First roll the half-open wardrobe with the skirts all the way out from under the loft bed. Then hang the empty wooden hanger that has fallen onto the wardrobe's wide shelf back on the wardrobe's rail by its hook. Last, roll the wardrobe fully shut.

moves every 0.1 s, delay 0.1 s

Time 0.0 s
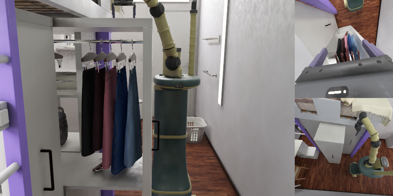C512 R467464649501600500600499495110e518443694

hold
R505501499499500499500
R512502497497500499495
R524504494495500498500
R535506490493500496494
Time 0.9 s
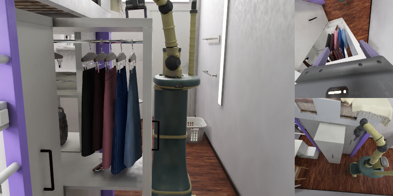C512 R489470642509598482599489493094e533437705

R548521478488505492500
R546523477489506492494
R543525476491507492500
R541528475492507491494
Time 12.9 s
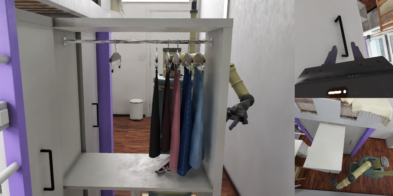C512 R602605569434550445564500423044e606520642

R495511549502496497500e511476514
R489515548502496497503e511480515
R487516548502497497500
R487516549503497497503
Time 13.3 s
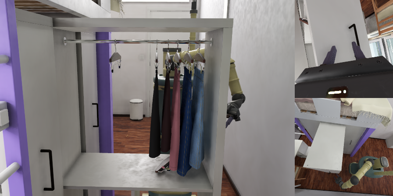C512 R600609590439554442568500427050e611509648

R487516549503497497500
R486517548503496497504
R483518546503496497500
R478520541503497496505
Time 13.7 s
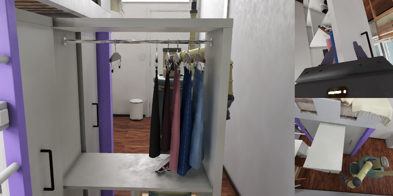C512 R594617611445559441573499431057e615506653

R470523534504497496500
R464525522505497496505
R458526509506497496500
R456526497506498496504
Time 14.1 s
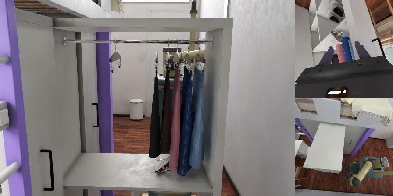C512 R580627623451565442576499435067e616510652

R456523488505498496500
R459520484505499496503
R465517484504499497500
R473513486503499498500
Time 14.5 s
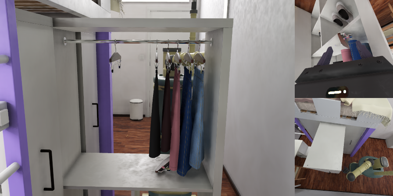C512 R562636619456572446577499436074e603518640

R481509491502499499500
R489504495501499499500
R496501498
hold
